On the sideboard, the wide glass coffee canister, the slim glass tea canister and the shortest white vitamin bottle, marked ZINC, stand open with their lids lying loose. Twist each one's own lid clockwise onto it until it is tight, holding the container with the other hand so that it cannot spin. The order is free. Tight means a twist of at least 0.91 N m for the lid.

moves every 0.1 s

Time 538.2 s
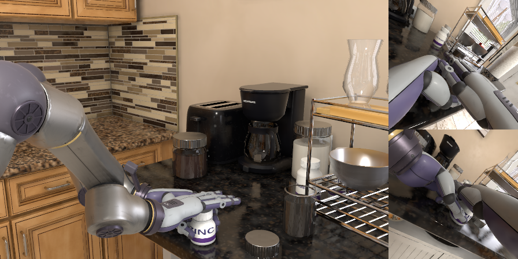C513 R505601431538587531566451558032t561614582i533659606m505666616r478659608 L507595430553533422417499444045t515480637i525418638m505417638r489472571

R500495497503489499500t501501498m500503496r500500499
R500499496503485499500t501500500i500501499
R500501496503484499500i500499500m500502497r500502497
R499502496503484499500i500499500m500502497r500502498
R499504497502486499500
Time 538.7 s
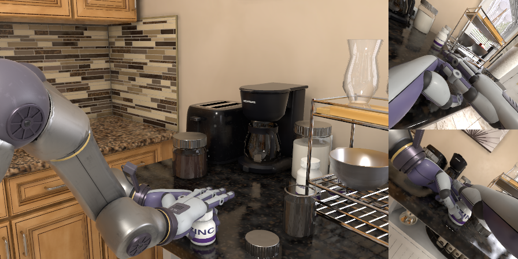C513 R504601430530585544547447571033t562614581i533658606m505669612r478661605 L507595429554533422418500443046t516480637i525418638m505417638r489472571

R499507498502491500500i500501500r500501499
R499510499501496500500
R499511499499499501500
R500511498498500502500i500501499
R499513498496500502500
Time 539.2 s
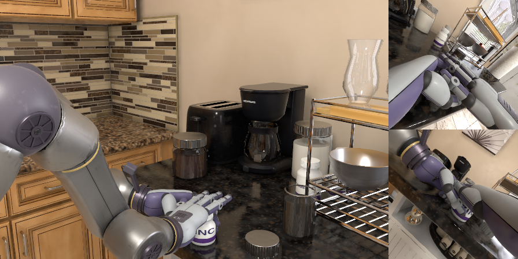C513 R504604429527585546542447573034t561614581i534660604m505670611r477663603 L507596429554533422418499443046t516480637i525417638m506417638r489472571

R498516497496500503500r500499501
R498518497496500504500i500499501
R498519498r500497503
R498519498i500498503r500496505
R498519498497500504500i500497504r501495506
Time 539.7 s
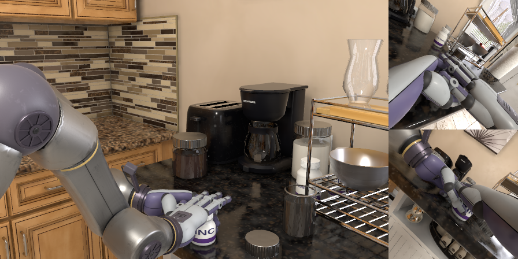C513 R504605429527586544542449575036t561614581i534663600m505672608r477663602 L507596429554533422418499443046t516480637i525417638m506417638r489472571

Rm500498503
Ri499496505m500497504r500496505
Ri499495506r501496505
R498515499498500503500i499494507m500495506r500497504
R499510499i499494507m500495506r500497504
R499504499499500502500m500495506r500497504
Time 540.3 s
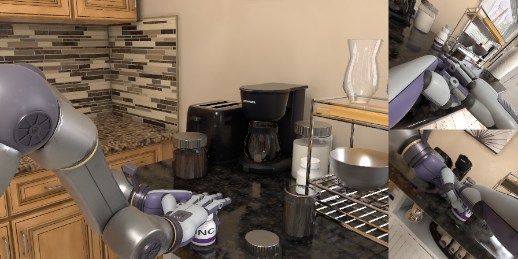C513 R504605429527586543542449575034t561614581i534660603m506670611r478660606 L507596429554532422418499443045t517479637i525417638m505417638r489472571

R499499500499501501500i499494506r500496505
R499497500498503502500i499494506r500497503
R498497499498506503500i499494506r500499501
R498498499497507503500m500502498r500503497
R498500499496507504500m500503497r500504496
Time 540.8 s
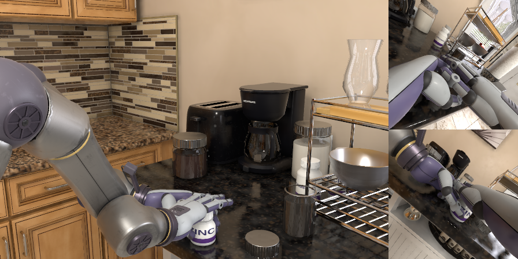C513 R503603428528588538550453572031t561614581i533656608m505668613r478659608 L507596429554532422418499443045t517480637i525417638m505417638r489472571

R497503499496505504500m500503497
R498506499497503503500i500497504
R499508499497501502500i500497504
R499509499m500498502r500499501
R499509499i499495506m500498502r500499501
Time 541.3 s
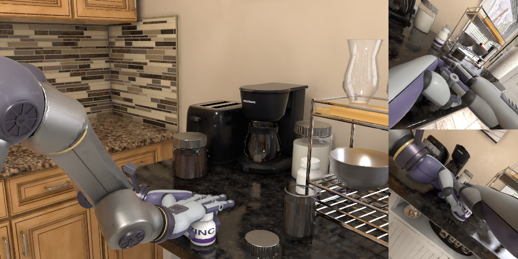C513 R502604428527590535554456571034t561614581i533658606m505671610r478660606 L507596429554532422418499443046t517480637i525417638m506417638r489472571

Ri499495506r500499500
Ri499495506r500500499
R499507499497500502500i499496506
hold
Ri499495506
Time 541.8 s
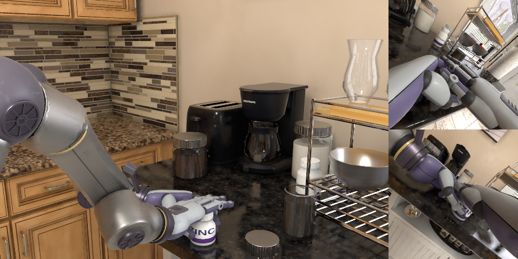C513 R502604428527590535554456571034t561614581i534660604m505671610r478660605 L507596429554532422418499443046t517480637i525417638m505417638r489472571

Ri499494507r500500501
R500505499498500501500i499493508m500499502
R500502499499500501500i499494507
R501501500500498500500i499495505m500498502
R502500500501496499500i500497504
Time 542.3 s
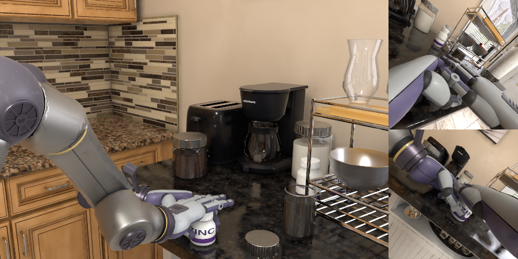C513 R502603428527589536554455571033t561614581i533657607m506670611r478660606 L507596429554532422418499443046t517480637i525417638m505417638r489472571

R502501500503494498500
R502503501504492497500i500498502m500501499
R502504502503491497500i500498502
R501506502503492498500
R499509501501495500500i500498502
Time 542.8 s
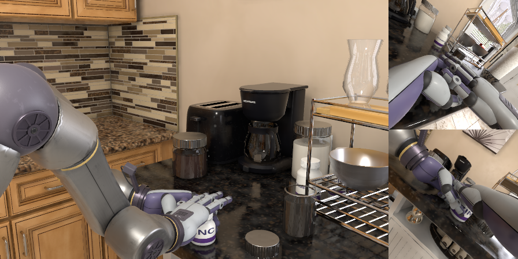C513 R504604429525586545543448574033t561614581i533657607m505670611r478660606 L507596429555532423418500442046t517480637i525417638m505417638r489472571

R498512500499497501500i500498501
R497515500498498502500i500498501r500500499
R497518500497498502500
R497522500496498503500i500499502r500499501
R496525500495499504500i500500501
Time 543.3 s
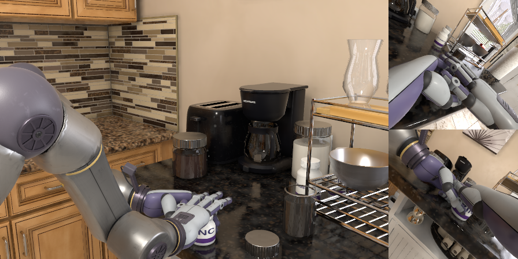C513 R504605429524585547542447574035t561614581i534660603m505672608r478661604 L507596429555532423418500442045t517480637i525417638m506417638r489472571

R496530500495499505500i500499502m500497504r500501500
R496534500494498505500i499496505m500496505r500499502
R496536500493498506500i499495506r500497504
R495538500m500495506r501495507
R501501501500500500500i499495506r501494507 L501501501500500500500
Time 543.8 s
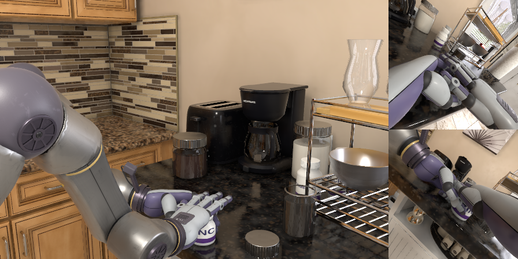C513 R504605429525585547541447574035t561614581i534661602m506671609r477664602 L507596429554533423418499442045t517479637i525417638m506417638r489472571

Ri499496505m500496505
Ri499496505 Lt499470492m500515496
Ri499496505m500501499r500500501
Rr500500501
Ri500498503m500501499r500501499
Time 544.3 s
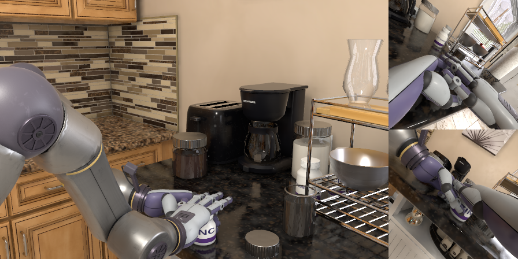C513 R504604429525584547541446574032t561614581i533657607m506669612r478660607 L507596430554532422418499442045t517480637i525417638m505417638r489472571

R498504499497499501500m500501499
R497505499497498501500i500499501m500501499r500503497
R497508500497498501500i500499502r500501499
R497510500497499502500r500500499
R497513500m500500499r500498501
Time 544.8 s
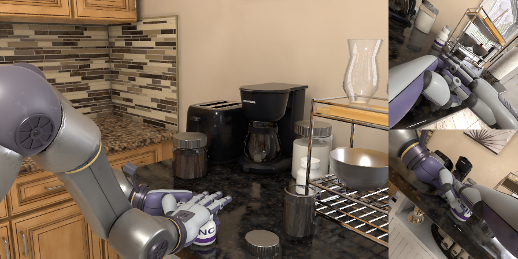C513 R504604429524585546541448575035t561614581i534660604m505671610r478662605 L507596430554532423418499442045t516480637i525418638m506417638r489472571

R497516499497499502500r500499501
R497518499m500499501r500499502
R497521499496499503500i499495506m500499502r500501500
R497523499m500499502r500499502
R496526499495499503500r500498502
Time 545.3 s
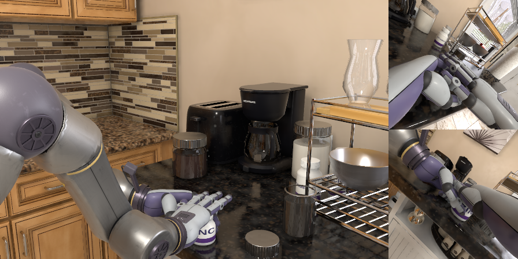C513 R504605429524585547541448575035t561614581i534660603m505672609r477664601 L507596430554533423418499442045t516480637i525417638m505417638r489472571

R496528499495499504500i499495506r500497503
R495529499m500497504
Ri499495506r501496505
Ri499495507m500496505r501495506
Ri499494507m500496505r501495506
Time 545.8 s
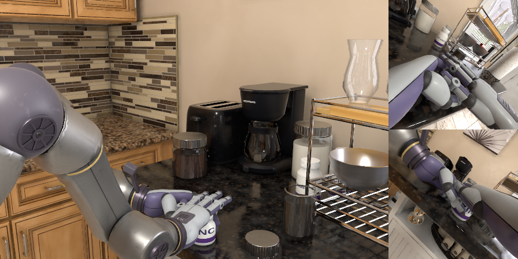C513 R504605429524585547541448575035t561614581i534660603m506672608r478662603 L507596430554532423418499442045t516480637i525417638m505417638r489472571

Rm500495506r501494507
R496529499494500505500r501495506
R496528499495503505500i499493508m500495506r501495506
R496528500495506505500r500496504
R496528500495508506500i499493508
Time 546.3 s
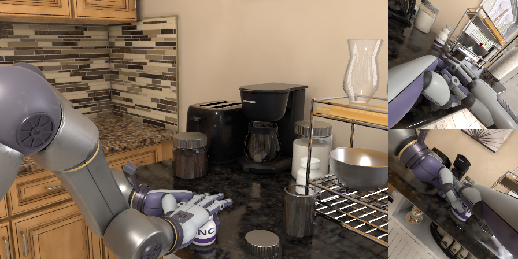C513 R504605429526585545546448572034t561614581i534659605m506670610r478658607 L507596430554532422418499443045t516479637i525417638m505417638r489472571

R496528500496507506500i499493508r500497503
R497528500i499493509r500498503
R497528499495502506500i499493508r500499502
Ri499494507m500496505r500498503
hold
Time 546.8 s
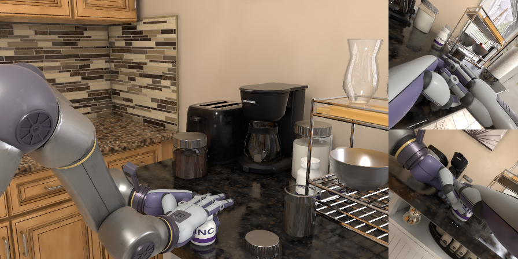C513 R504605430528585545549448570033t561614581i533658606m505670611r478660607 L507596430554533422418499443045t516479637i525417638m505417638r489472571

R498529499494501505500
R497528499492501502500
R497528500491501500500
R496528501490500499500
R495527501489500498500m500497504r500498503
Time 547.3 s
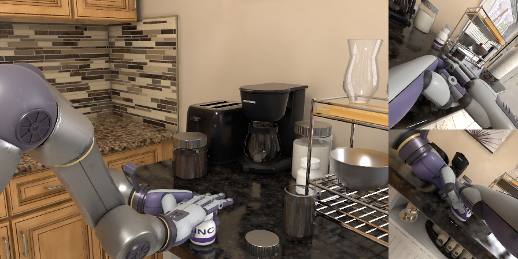C513 R504605429534585541546447571033t561614581i533659605m505670611r478659608 L507595430554532422418499443045t516479637i525417638m505417638r489472571

R495527502488499496500i499494507 L501501499
R494526503487499495500i499494507r500498502
R493526503486498495500r500499502
R493526503486498495500
R492526503485497494500
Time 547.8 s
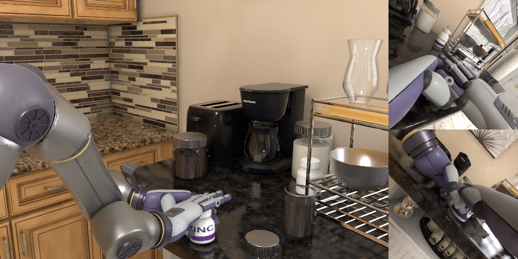C513 R505605430543584534542448574034t560615581i534659605m505671610r478661606 L507595430555530422419499442045t517479637i525417638m506417638r489472571

R492526503484497492500t501499501m500495506r500497504
R492526504484497491500i499493508r501496505 L503501496
R491527504483497491500t503498501m500495505r501495505
R491527505482497490500m500497503
R490527505481496489500t506497501r500498502 Lt503470492m500517494
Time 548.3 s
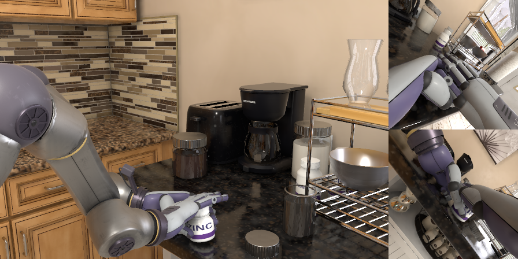C513 R506604430552581527537450578031t555616582i534660604m506667614r478656611 L506596431556527421419499442045t515479637i525418638m506417638r489472571

R490526506481496488500i499492509m500498502r500502498
R490527507481497488500t509496501m500499501r500504496
R489527507480497488500t510496501i499491510m500500499r500503496
R488528507480496488500t512495501m500501499
R487529509480496488500t512495501i499490511m500502498r500501499
